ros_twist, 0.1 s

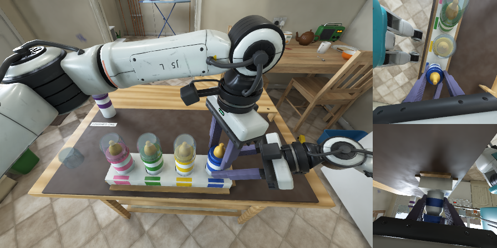R 357 -89 934, 16 87 -47, -98 18 -1, 52. L 358 -86 989, 0 0 -100, 94 34 0, 55. Base. Head 0 46. Camera 151 0 1314, 70 0 -72, 0 -100 0

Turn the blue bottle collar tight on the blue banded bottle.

right_twist: {linear: {x: 0.000, y: 0.000, z: 0.000}, angular: {x: 0.00, y: 0.00, z: 0.00}}
right_gripper: {position: 0.048}
left_twist: {linear: {x: 0.000, y: 0.000, z: 0.000}, angular: {x: 0.00, y: 0.00, z: 0.00}}
left_gripper: {position: 0.066}
cmd_vel: {linear: {x: 0.000, y: 0.000}, angular: {z: 0.00}}
head: {pan: 0.00, tilt: 0.00}
